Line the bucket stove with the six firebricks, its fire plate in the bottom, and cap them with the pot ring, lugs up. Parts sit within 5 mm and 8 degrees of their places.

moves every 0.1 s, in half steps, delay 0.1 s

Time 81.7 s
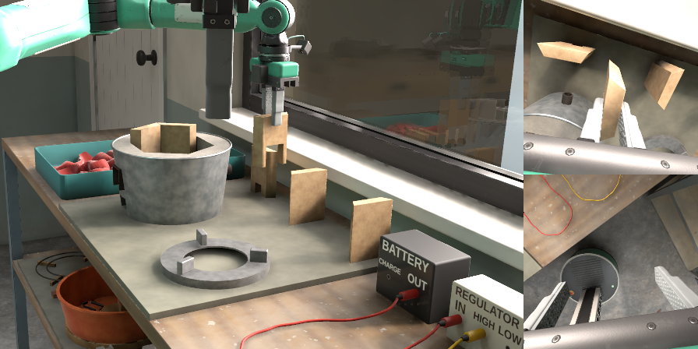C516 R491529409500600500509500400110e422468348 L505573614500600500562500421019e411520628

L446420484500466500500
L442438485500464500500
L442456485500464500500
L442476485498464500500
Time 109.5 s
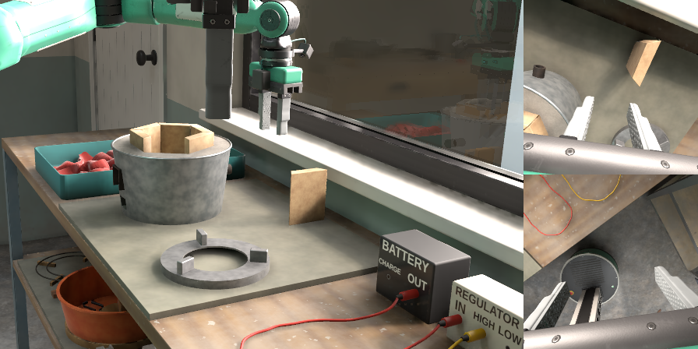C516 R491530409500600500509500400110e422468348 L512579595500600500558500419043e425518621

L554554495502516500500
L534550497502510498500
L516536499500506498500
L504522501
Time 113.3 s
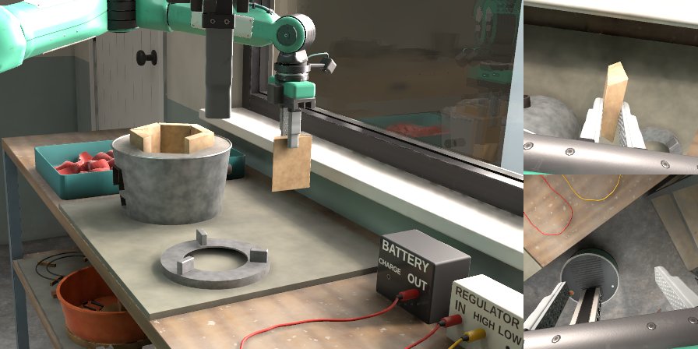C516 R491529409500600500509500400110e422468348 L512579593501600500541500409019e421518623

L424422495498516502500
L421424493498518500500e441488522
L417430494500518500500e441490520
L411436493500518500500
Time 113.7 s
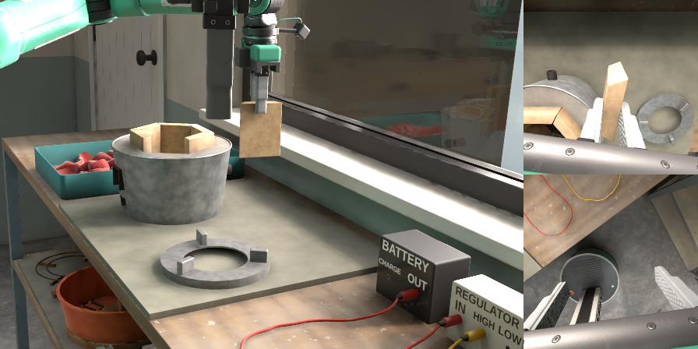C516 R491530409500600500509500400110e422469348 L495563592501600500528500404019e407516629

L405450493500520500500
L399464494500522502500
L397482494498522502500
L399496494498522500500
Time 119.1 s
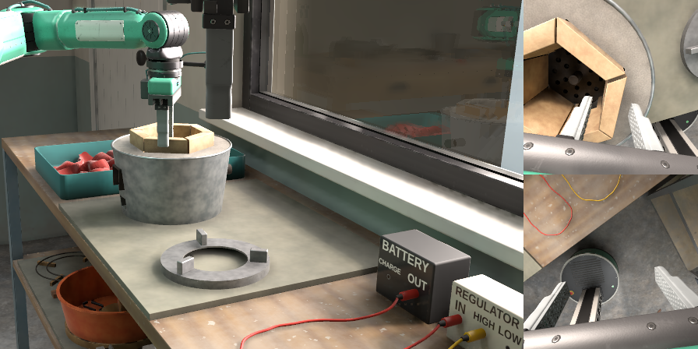C516 R491530409500600500509500400110e422469348 L455581592500600500498500400047e373535636

L515440464500490500500
L527460442500482500500
L536490425500478500500
L542516416500476500500e587460489
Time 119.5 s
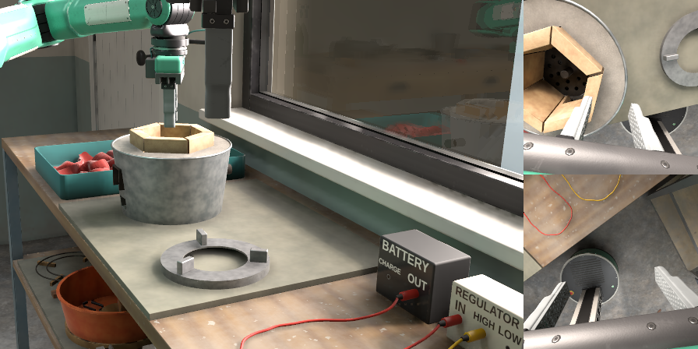C516 R491530409500600499509500400110e422469348 L460573580500600500510500401047e386529636

L540538416500476500500
L537552421500478500500
L534564426500478498500
L531572432500480498500
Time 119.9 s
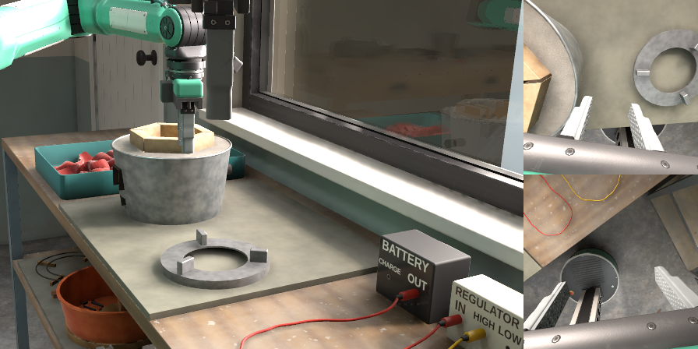C516 R491530409500600500509500400110e422468348 L469584563500600501528501404047e405524631

L527580442500484500500
L523586451498486500500e570516472
L517582464498490498500e553518477
L510570480500494498500e536520485
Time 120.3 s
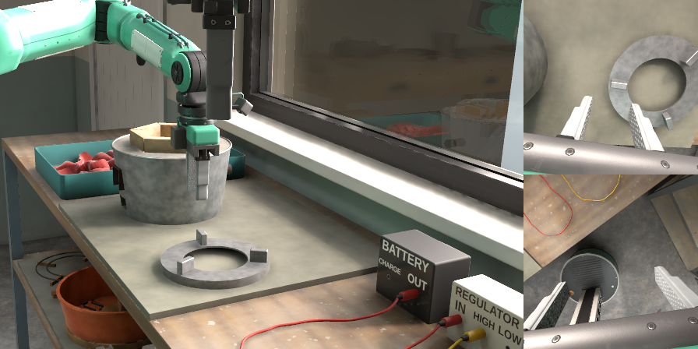C516 R492530409500600500509500400110e422469348 L474602552499600500538500407047e420527625

L502550491500496498500e522518489
L498532498
L498516500
hold
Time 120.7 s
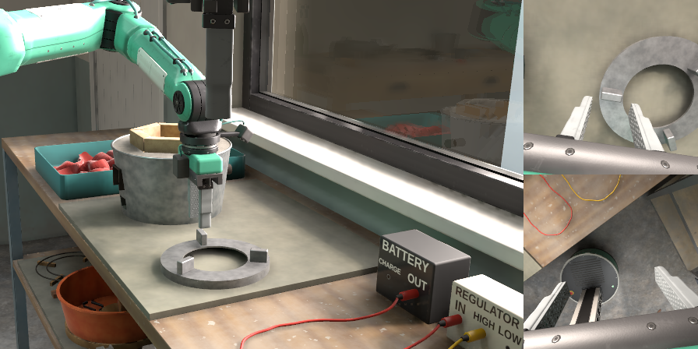C516 R491530409500600500509500400110e422468348 L475611550500600500540500408047e423530624

hold
hold
hold
L498508498
L500518498
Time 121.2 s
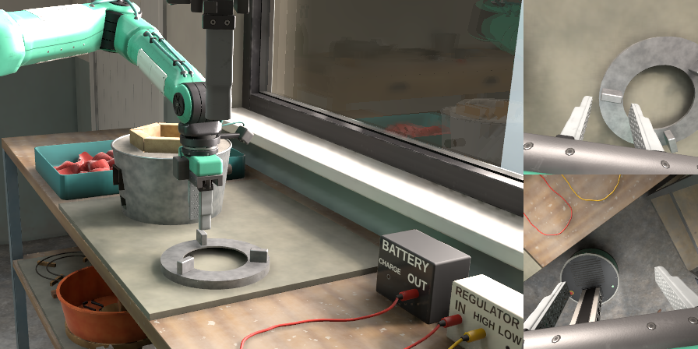C516 R491530409500600500509500400110e422468348 L475611550500600500539500408047e423530624

L502526500
L500530500
L498524500
L498516500
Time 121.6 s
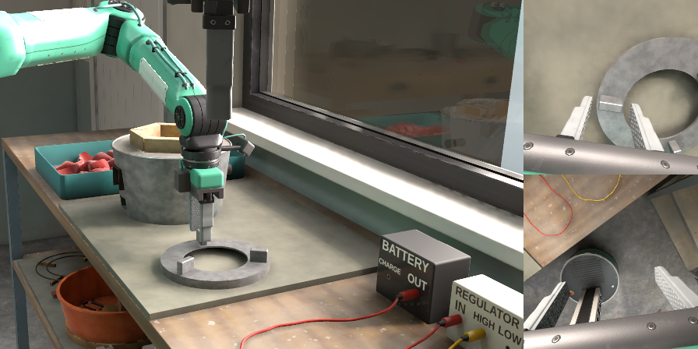C516 R491530409500600500509500400110e422468348 L475618550500600500539500408047e425533623

L498508500
hold
hold
L500498498500500500460
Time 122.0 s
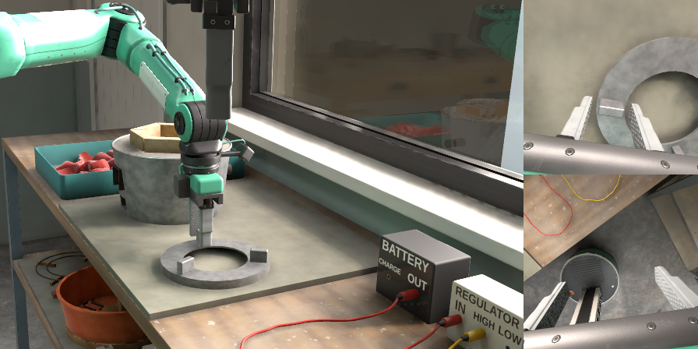C516 R491530409500600500509500400110e422468348 L475619550500600500539500408047e425533623

L500498498500500500460
L498498500500500500461
hold
hold
hold
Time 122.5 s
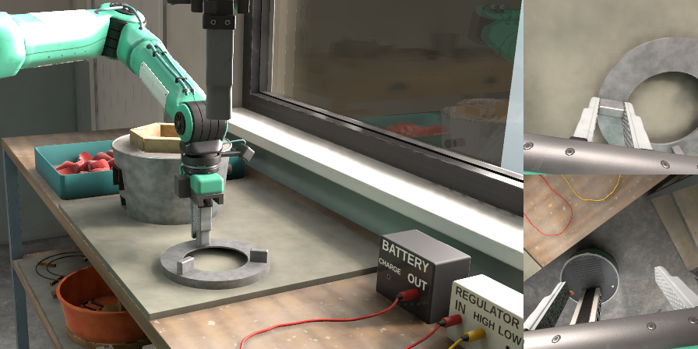C516 R491530409500600500509500400110e422468348 L476619550500600500539500408029e425533623

hold
L498484498
L498466498
L500438498e491472504
L496414503
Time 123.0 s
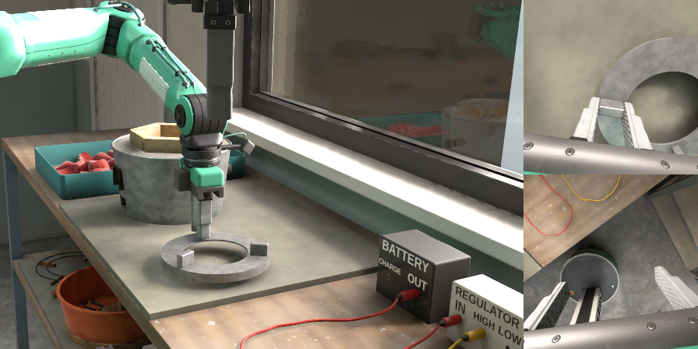C516 R492530409500600500509500400110e422468348 L476612550499600500539500408029e424530623

L490400512500496498500
L483398526500492498500
L475402540498488500500
L470408553498486500500e431480524
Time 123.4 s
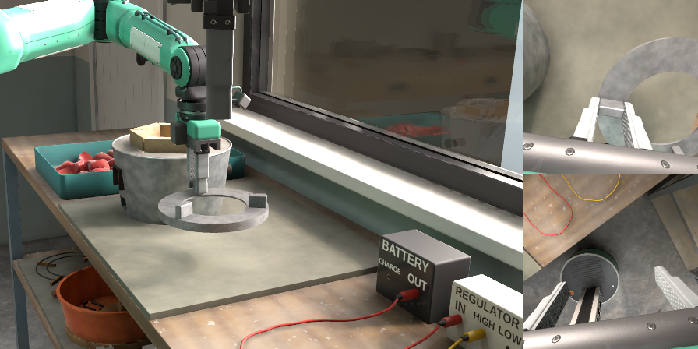C516 R491530409500600500509500400110e422468348 L472590556500600500544500410029e414524628

L464420564500482500500
L457432572500480500500
L453446579500478500500
L450458586500476500500
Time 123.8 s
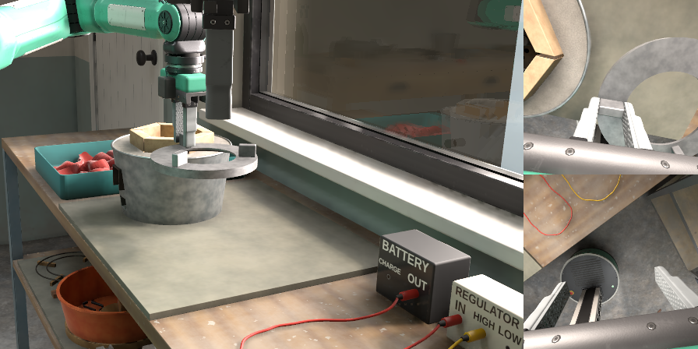C516 R491530409500600500509500400110e422469348 L464575572500600500556500417029e394525634

L447476592500476500500
L446490595500476498500
L446498595500474500500
L448498594500474500500
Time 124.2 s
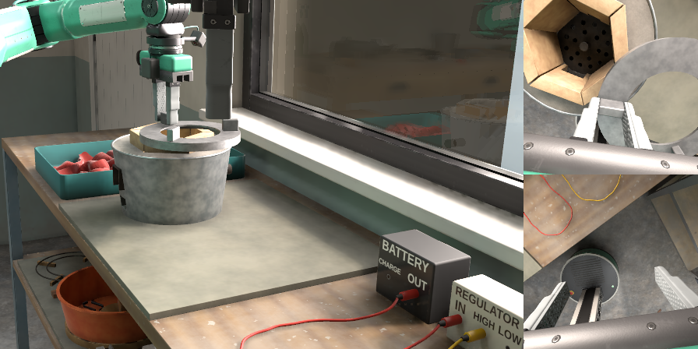C516 R491529409500600500509500400110e422469348 L453572592500600500571500429029e372535636

L448498594500474500500
L447498590500474500500e424544489
L454500577500478500500e438540488
L464498562500484498500
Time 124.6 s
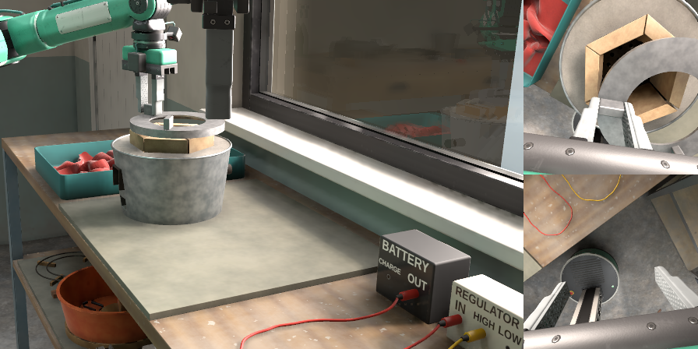C516 R491529409500600500509500400110e422469348 L442572612499600500582500443029e356544634

L476498542502488498500
L484500524502492500500
L494496509
hold
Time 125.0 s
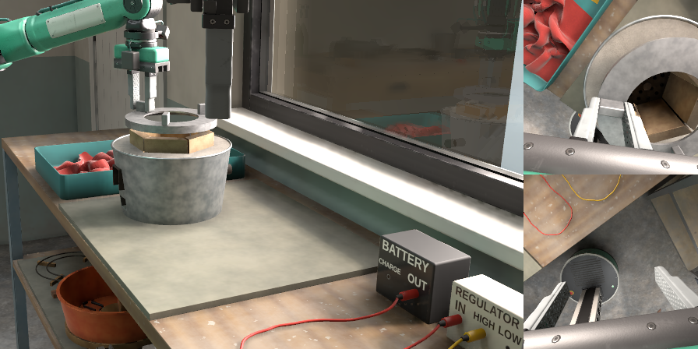C516 R491530409500600499509500400110e422468348 L439573618500600501586501449029e351546633

L498496498
L498496498498500498500
hold
hold
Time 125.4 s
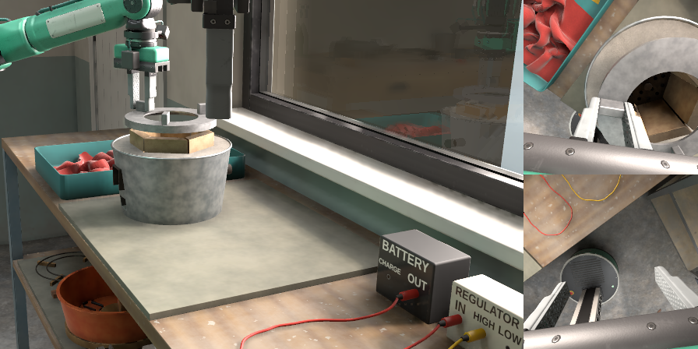C516 R491529409500600499509500400110e422468348 L439573618500600500586500448029e351546633

L501502496
L501508494
L501512494
L499512496
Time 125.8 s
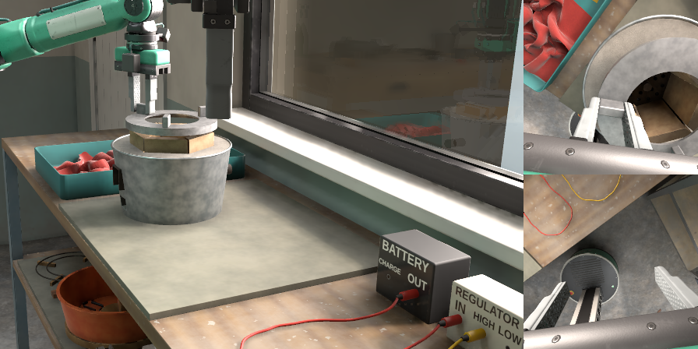C516 R491529409500600499509500400110e422468348 L439575618500600500586500449029e351546633

L499510496
L499510496499500496500
L500510498
L498508498
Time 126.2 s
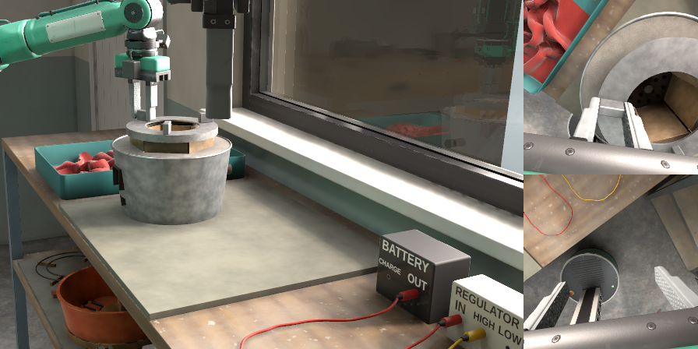C516 R491529409500600499509500400110e422468348 L439578618501600500586499449029e350546633

L498506498
L497506496
hold
hold
L498496498
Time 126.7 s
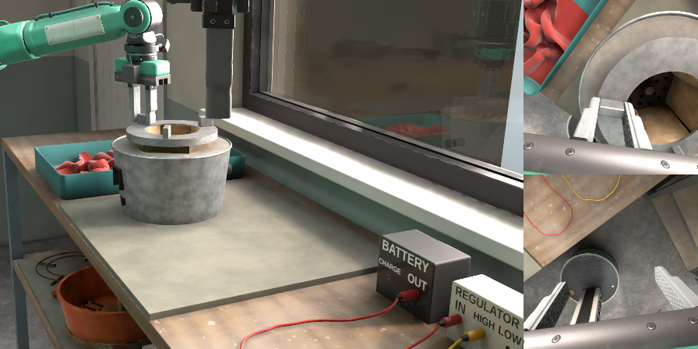C516 R491530409500600500509500400110e422468348 L439580618501600500586499449029e349547632

hold
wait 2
L500498498500500500518
hold
hold
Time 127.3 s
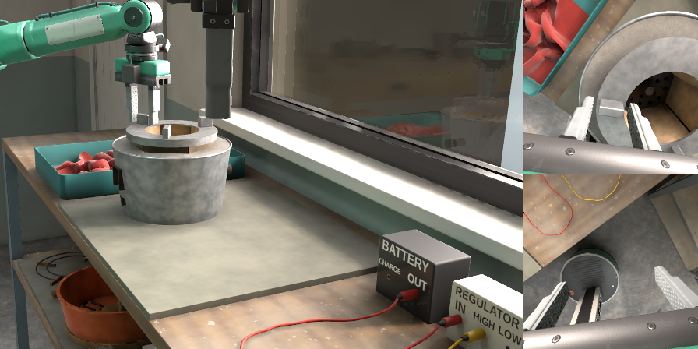C516 R491529409500600500509500400110e422468348 L439580618500600500586500448047e349546632

hold
L498494498
L497484496
L497468496502500500540
L498446498502500500540
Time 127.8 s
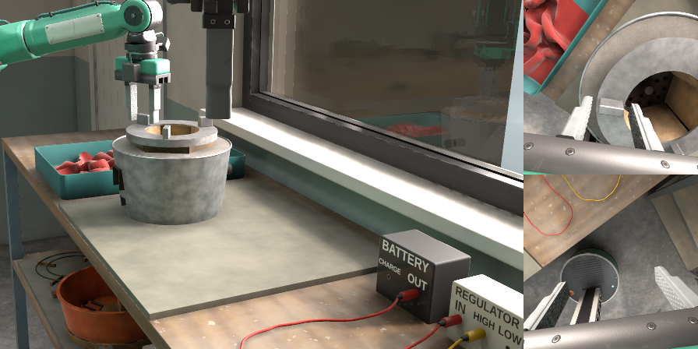C516 R491529409500600499509500400110e422468348 L439577618501600500586499449049e350546633

L497432496500500500540
L492430489500500500528
L486438480
L475446468
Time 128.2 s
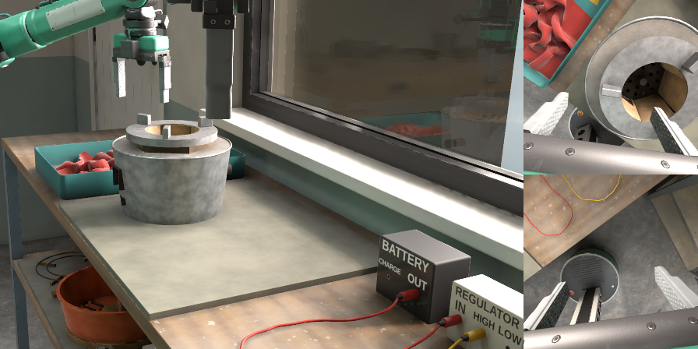C516 R491530409500600499509500400110e422468348 L438564616501600500586500449109e353544634

L468450462e496480501
L465458456e485468499
L459470449e481472498
L464482454e485486497
